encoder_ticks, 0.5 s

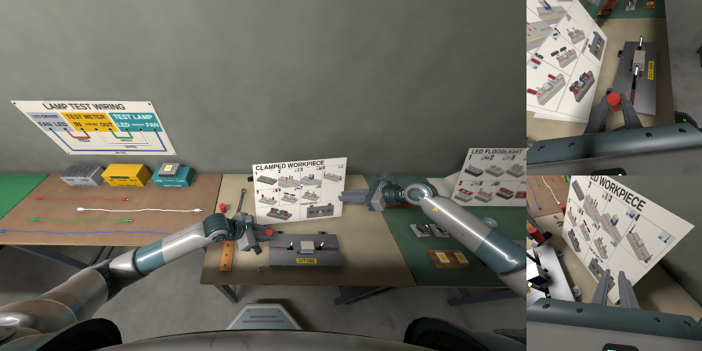R joints 9 60 -21 107 -97 49 -34, 573 -350 166, 46 55 -70, 77 -64 0, 20. L joints 23 33 -61 121 -141 56 -5, 437 -25 91, 23 -65 -72, -95 -32 -1, 29. Torso joints 930. Base. Head 0 48. Camera 133 -2 793, 67 0 -75, 0 -100 0
2151,2735,1808,3263,941,2607,1660,20,2308,2423,1350,3420,441,2688,1995,29,930,0,0,2048,2046,2594

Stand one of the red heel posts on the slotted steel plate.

2151,2735,1808,3264,939,2607,1661,20,2294,2369,1315,3425,403,2718,1994,0,930,0,0,2048,2046,2594
